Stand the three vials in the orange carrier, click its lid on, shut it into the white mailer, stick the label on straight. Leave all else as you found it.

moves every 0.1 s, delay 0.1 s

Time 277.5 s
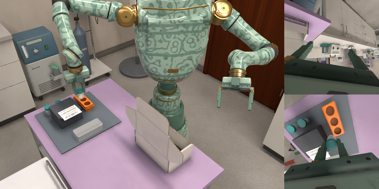C538 R425697507500600499586501551031e405605566 L593678452480562424589479460110e658661538

R511523510500490500500
R504527503
R500518500500499500500
R500506500
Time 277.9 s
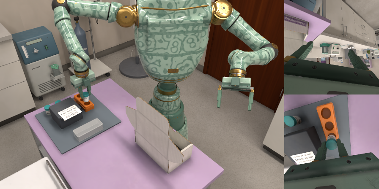C538 R429707510500600500578500562031e404610564 L593678452480562424589479460110e658661538

hold
hold
hold
R500506500
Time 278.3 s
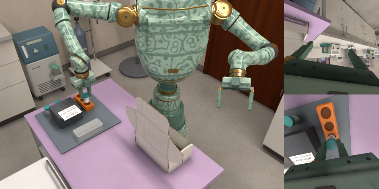C538 R429707510500600500578500562031e404610564 L593678452480562424589479460110e658661538

R501512501
R501515501
R500515500
R500515500
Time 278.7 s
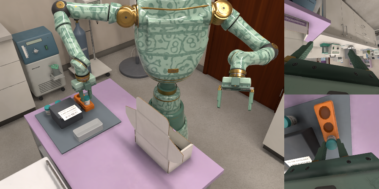C538 R429713510500600500578500562031e403615563 L593678452480562424589479460110e658661538

R501514500500500500515
R500508500
R500502501
hold
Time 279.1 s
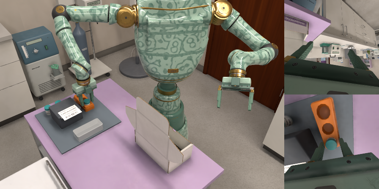C538 R429717510500600500578500562046e403618562 L593678452480562424589479460110e658661538

hold
hold
R500488500
R499475500499501500500
R492468500497504499500
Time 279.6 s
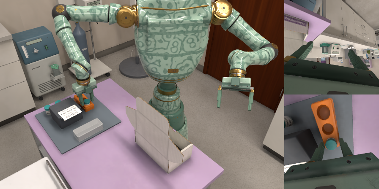C538 R429714510500600500578500562046e403614563 L593678452480562424589479460110e658661538

R483468499495507497500
R472479499492511495500
R462491498489515494503e505479521
R454497497486518493500e503489522
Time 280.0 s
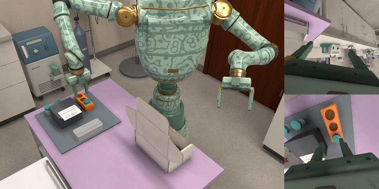C538 R422704510503600492584502554046e405602568 L593678452480562424589479460110e658661538

R450498497485519493500e502496522
R452499497486518494500
R459500497488516495500
R469505498490512496500
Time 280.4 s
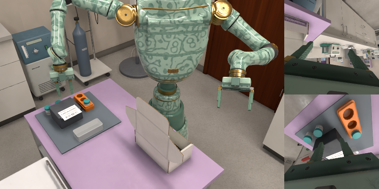C538 R400703509507595468597502526049e406601579 L593678452480562424589479460110e658661538

R479511499493508497503
R490508500497504499500
hold
hold
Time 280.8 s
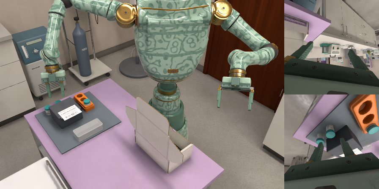C538 R392706508507591460599500515052e405605580 L593678452480562424589479460110e658661538

hold
R500500500
hold
hold
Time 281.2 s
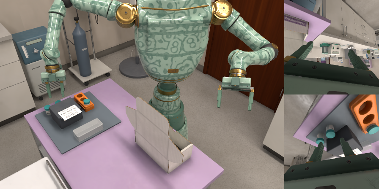C538 R392706508506591460599500515052e405605580 L593678452480562424589479460110e658661538

hold
R500511499
R500522498
R500526498
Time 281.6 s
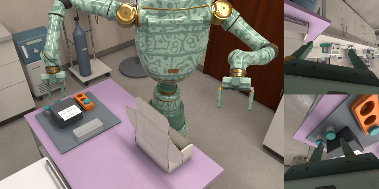C538 R392711508506591460599500516052e404608578 L593678452480562424589479460110e658661538

R500523499
R500513500
R500504501
hold
